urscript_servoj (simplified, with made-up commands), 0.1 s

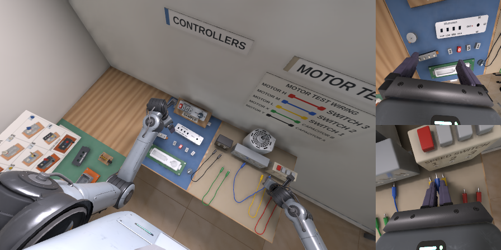R joints 8 50 -47 84 -18 -35 -102, 437 -375 54, 42 -5 -90, -10 -99 0, 11. L joints -2 -2 4 102 14 -99 141, 421 273 180, 3 -6 -100, -37 -93 5, 94. Torso joints 655. Base. Camera 209 26 960, 32 17 -93, 47 -88 0
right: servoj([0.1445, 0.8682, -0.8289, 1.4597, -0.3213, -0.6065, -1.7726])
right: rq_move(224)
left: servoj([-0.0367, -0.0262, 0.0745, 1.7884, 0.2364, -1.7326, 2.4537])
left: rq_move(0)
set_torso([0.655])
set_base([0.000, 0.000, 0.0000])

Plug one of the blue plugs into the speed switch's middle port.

right: servoj([0.1554, 0.9125, -0.8320, 1.4093, -0.3424, -0.4960, -1.8152])
right: rq_move(254)
